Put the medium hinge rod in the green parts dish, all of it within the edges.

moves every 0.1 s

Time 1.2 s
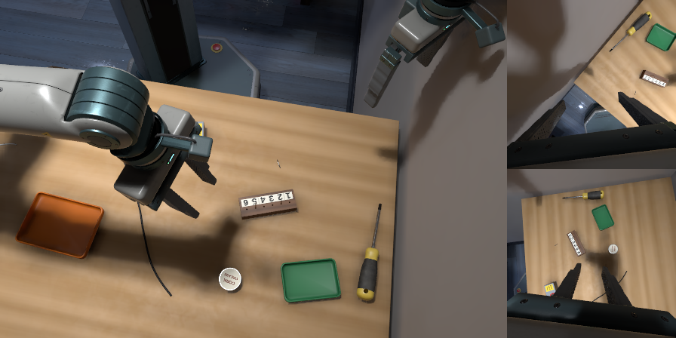C568 R478660304527596496459508409050e377599328 L564655357500600500422500438128e578600440

R545526516496481488487
R544527516496482488500e517519494
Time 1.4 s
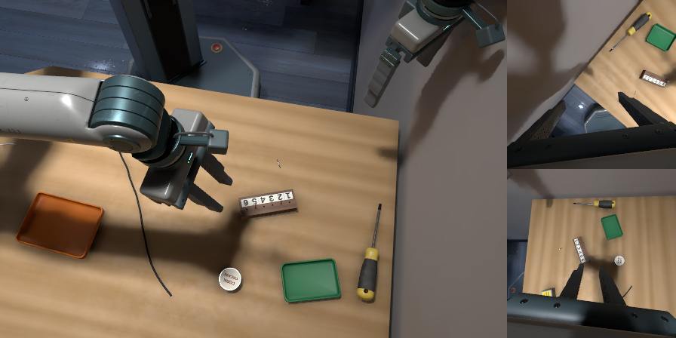C568 R486665307534594497470508405037e379602327 L564655357500600500422500438128e578600440

R543528516496482488487e518521494
R541530515495482488500e516522495
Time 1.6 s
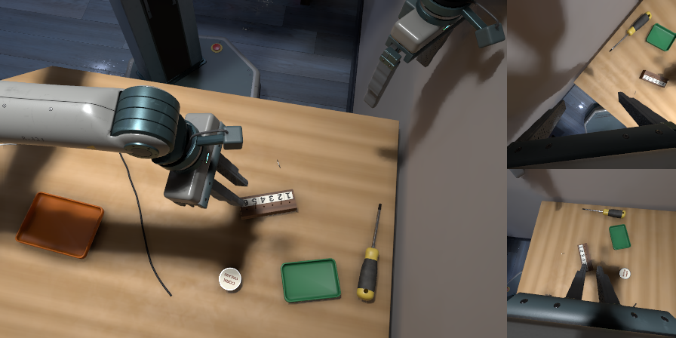C568 R493670309540592499481508402024e382605326 L564655357500600500422500438128e578599440

R540533514495482488500
R535535512496482488500
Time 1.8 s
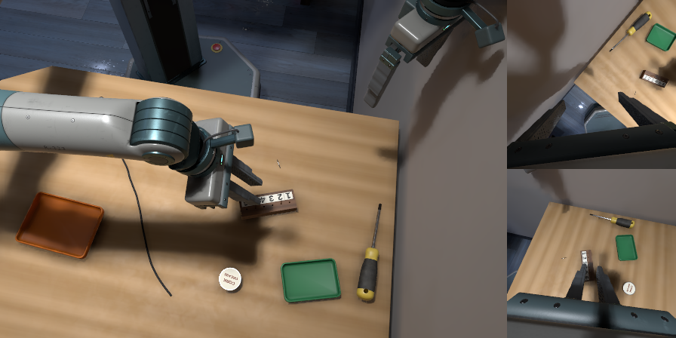C568 R500676311546589501493505400024e384609325 L564655357500600500422500438128e578600440

R530534510496482488500
R522530507496484490500
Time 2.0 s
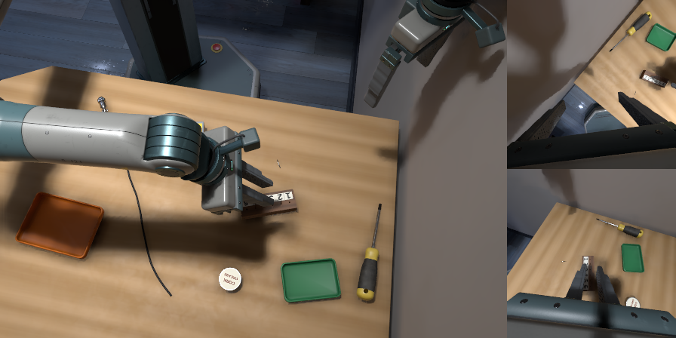C568 R506682313552585505504503400024e387615325 L564655357500600500422500438128e578600440

R515523505496487491500
R508514503498491494500
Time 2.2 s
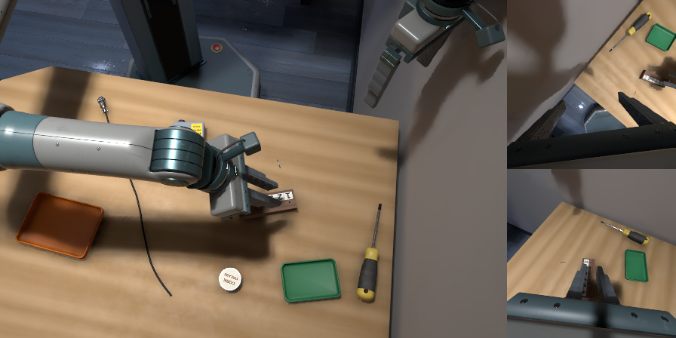C568 R508686313555583507512501401024e387619324 L564655357500600500422500438128e578600440

R503507502
hold
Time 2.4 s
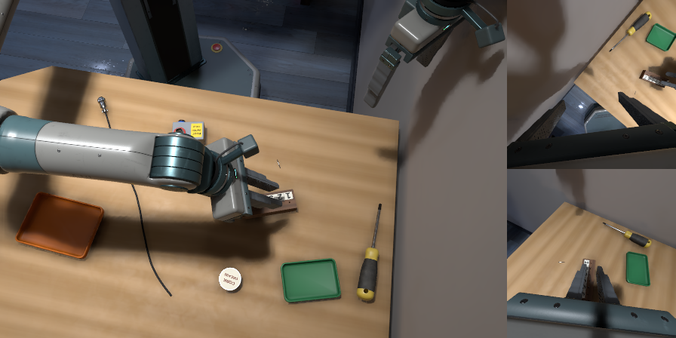C568 R509687313557582509515500401024e387621324 L564655357500600500422500438128e578600440

hold
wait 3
R500498502
